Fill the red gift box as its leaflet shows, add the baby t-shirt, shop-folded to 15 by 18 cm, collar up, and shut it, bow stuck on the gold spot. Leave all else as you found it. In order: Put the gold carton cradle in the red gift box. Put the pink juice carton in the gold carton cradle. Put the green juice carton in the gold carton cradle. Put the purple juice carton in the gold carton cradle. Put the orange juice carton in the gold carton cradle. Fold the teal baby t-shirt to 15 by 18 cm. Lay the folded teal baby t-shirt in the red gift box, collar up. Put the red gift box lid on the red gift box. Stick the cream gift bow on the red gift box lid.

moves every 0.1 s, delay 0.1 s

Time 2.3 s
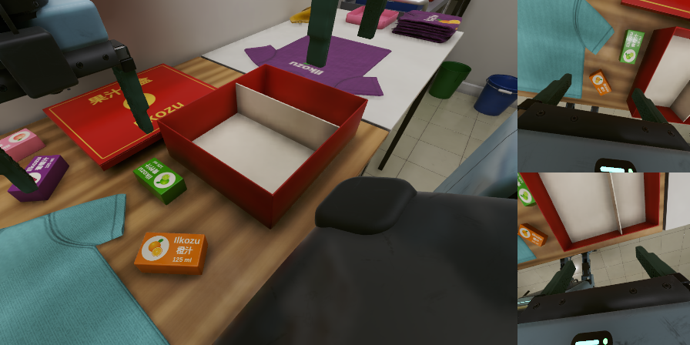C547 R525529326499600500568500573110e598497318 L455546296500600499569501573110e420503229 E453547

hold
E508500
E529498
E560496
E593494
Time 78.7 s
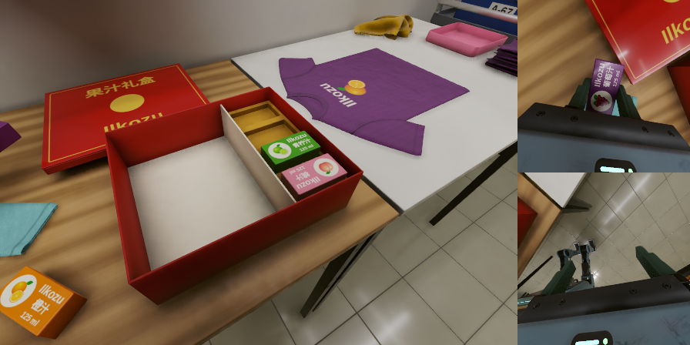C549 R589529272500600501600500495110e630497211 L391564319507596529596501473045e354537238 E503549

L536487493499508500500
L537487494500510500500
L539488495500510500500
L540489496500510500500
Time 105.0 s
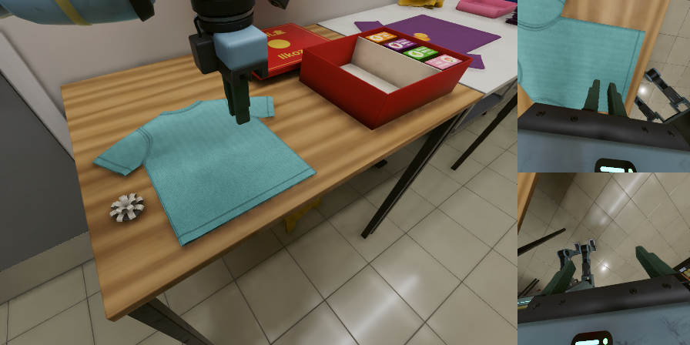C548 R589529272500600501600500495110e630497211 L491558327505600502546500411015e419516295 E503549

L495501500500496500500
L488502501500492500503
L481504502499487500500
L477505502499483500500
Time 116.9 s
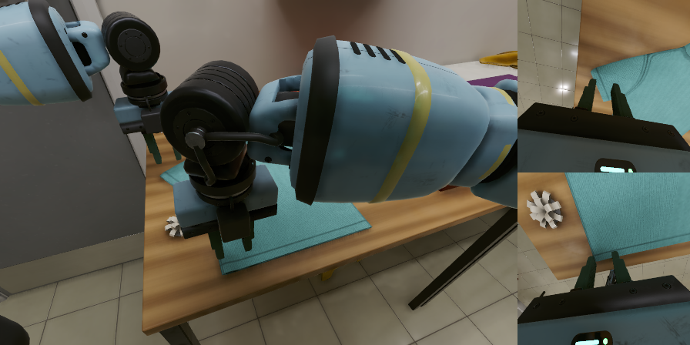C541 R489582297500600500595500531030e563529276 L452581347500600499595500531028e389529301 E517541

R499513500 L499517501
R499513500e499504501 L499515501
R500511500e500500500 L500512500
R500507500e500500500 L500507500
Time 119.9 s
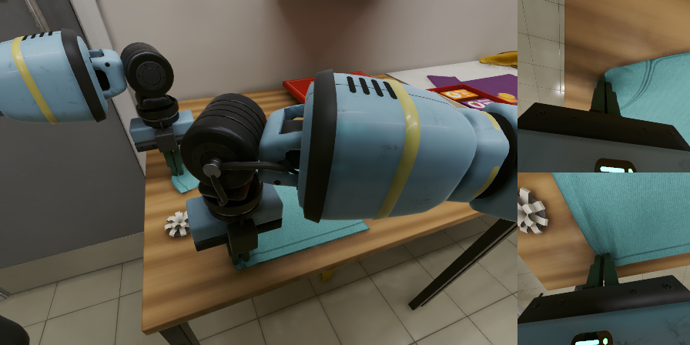C541 R491588297500600501595500532005e565531276 L454589348500600500595500531001e392531303 E517541

R501497501 L502492501
R501496501 L502489501
R501496500 L502488501500500500495
R500496500 L503489501
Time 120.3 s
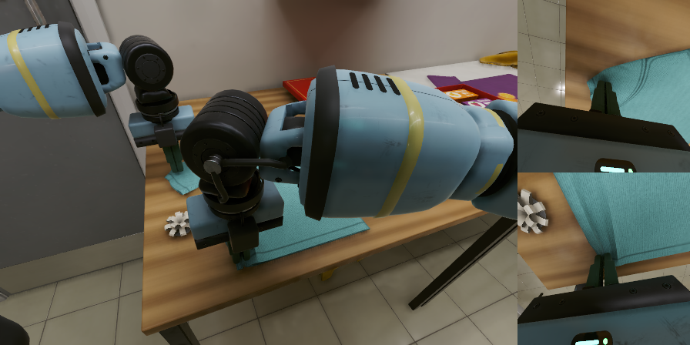C541 R491586298500600501595500531005e565530276 L455585348500600500595500531001e392530303 E517541

L502493500
hold
hold
hold
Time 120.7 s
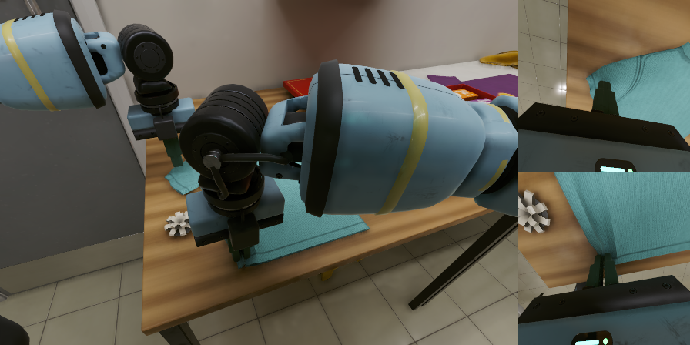C541 R491585298500600501595500531005e565530276 L456583348500600500595500531000e393529303 E517541

L500503500500500500518
L501506501500500500536
L501507501
L501507500
L501509500
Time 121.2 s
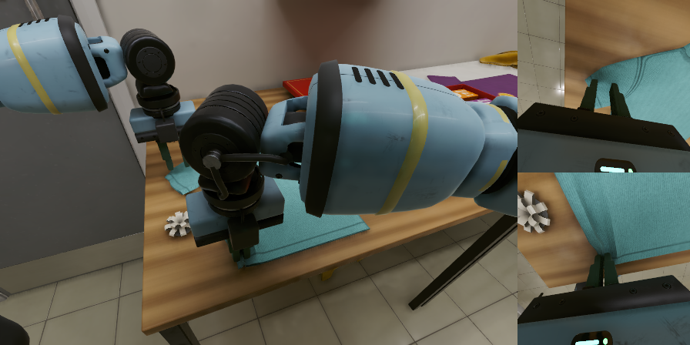C541 R491585298500600501595500531005e565530276 L456585348500600500595500531036e393530303 E517541

L500511500
L500510500
L500507500
hold
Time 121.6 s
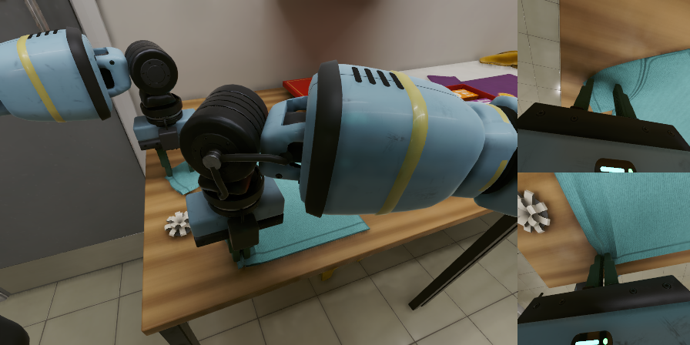C541 R491585298500600501595500531005e565530276 L456589348500600500595500531036e393532304 E517541

hold
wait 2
L501502501500500500495
L503502501500500500490
L503502501500500500490
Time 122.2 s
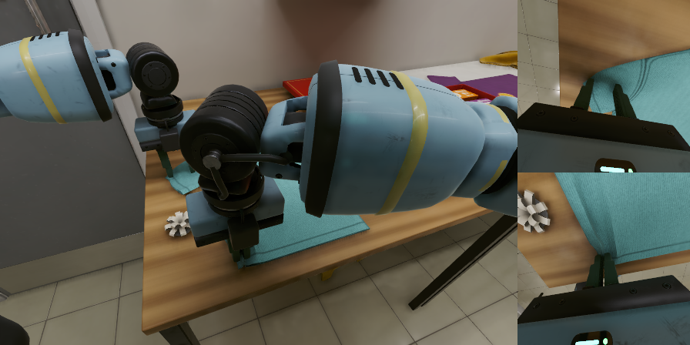C541 R491585298500600501595500531005e565530276 L457589348500600500595500531026e393532304 E517541

L502502501500500500497
L502502501
L503502501500500500496
L503502501
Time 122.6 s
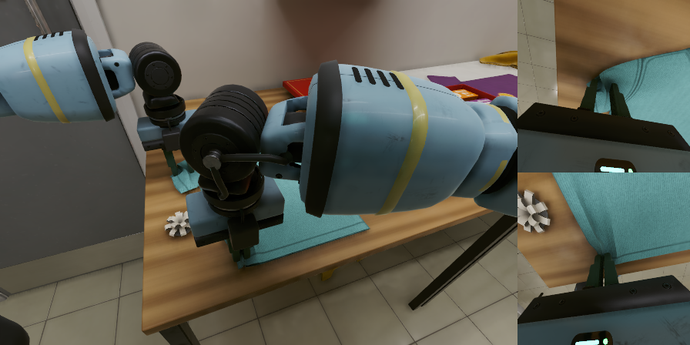C541 R491585298500600501595500531005e565530276 L457589349500600500595500531019e394532304 E517541

L503502501500500500496
L503502501
L503502501500500500492
L504502501500500500492
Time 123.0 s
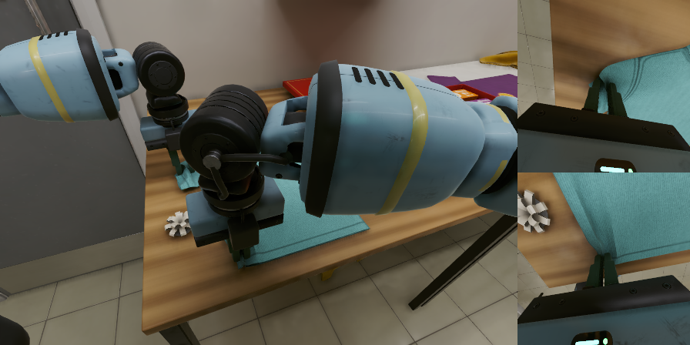C541 R491585298500600501595500531005e565530276 L459589349500600500595500531006e395532305 E517541

L503502501500500500495
L502502501
hold
hold
hold
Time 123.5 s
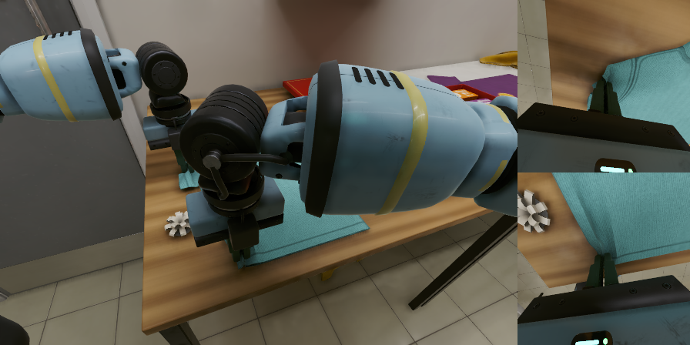C541 R491585298500600501595500531005e565530276 L460589349500600500595500531003e396532305 E517541

hold
R501500500499500501500 L501498500500500501500
R501499500499500503500 L501493500499500502500e505492501
R501499501499500504500 L502490500499500502500
R501498501499500504500 L502490501499500502500
R500499500498500504500 L503490501499500502500
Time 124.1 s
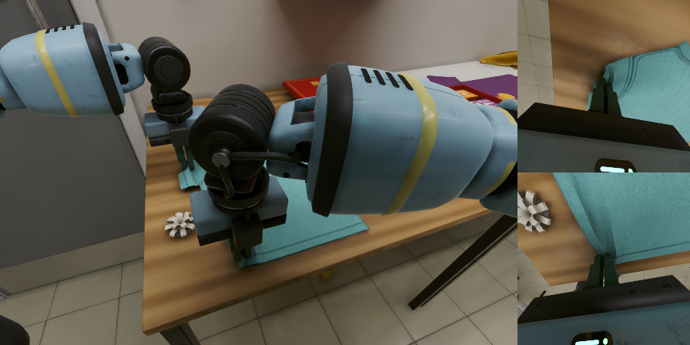C541 R492586298496600499595504531005e568531276 L460587349498600499595502531003e398529306 E517541

R501499500498500504500 L505489502499500503500
R502499500498500505500 L508489502499500503500
R503498501499500505500 L509489503499500503500
R503498501499500505500 L511489504499500503500
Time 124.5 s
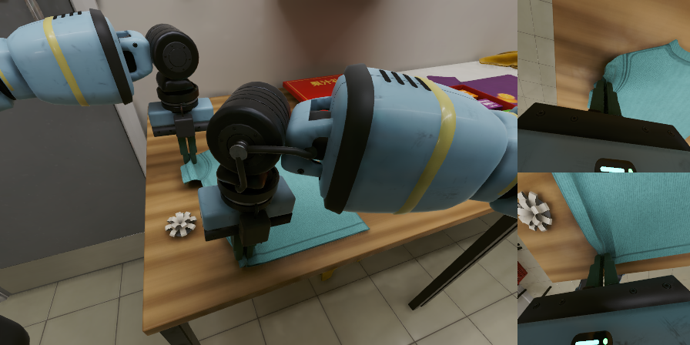C541 R492585298489599496594512531005e572533275 L463582350494600498595507531003e403527308 E517541

R503498501498500506500 L512490504499500504500
R504499501497500506500 L514491504499500504500
R504499501498500506500 L516492505499500503500
R504499502498500506500 L517493506499500503500
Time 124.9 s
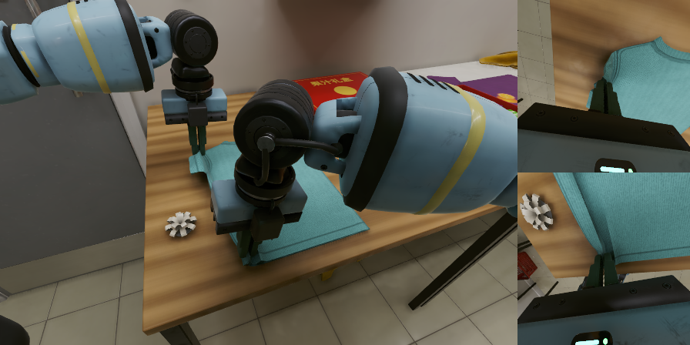C541 R494584298481598494593521531005e577536274 L468578352488599496594512531003e413525310 E517541

R504499502498500506500 L518495506499500504500
R505500502498500506500 L519497506499500504500
R505500501498500507500 L520499507499500504500
R505500501498500507500 L519501507499500504500
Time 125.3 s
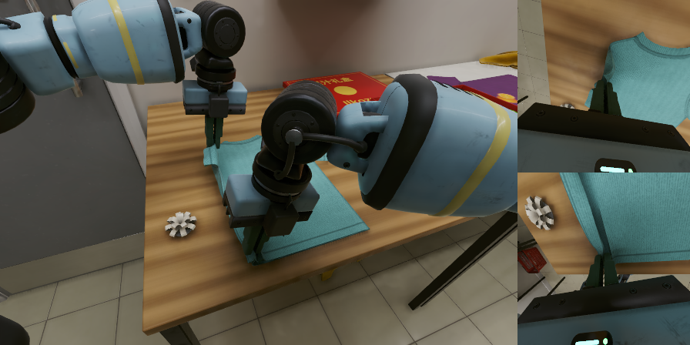C541 R495584299473596491591529530004e581539273 L475576354484599494594517531003e422524312 E517541

R505500501498500506500 L519503506499500504500
R505500502498500506500 L518505506499500503500
R504501502498500506500 L516506505499500503500
R504501501498501506500 L514507505499500504500
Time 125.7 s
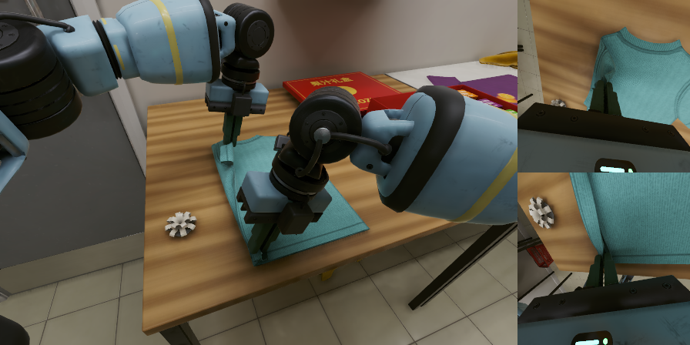C541 R498584300462592488587539529004e587544271 L485577358478597492592523531003e438526313 E517541

R503501500498500506500 L513508504499501504500
R503501501498500505500 L512509504499500503500
R502501501498500505500 L510509504500500503500
R502501501498500505500 L507510503500500503500
